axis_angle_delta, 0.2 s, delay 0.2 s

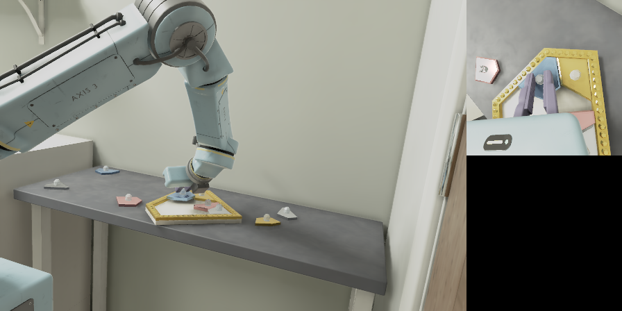R 565 -155 45, 48 58 -66, 77 -64 0, 14. Camera -265 -555 329, 93 31 -20, 34 -94 9

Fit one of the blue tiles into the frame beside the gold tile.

position: 0.2 0.1 -0.8; gripper: 0.0
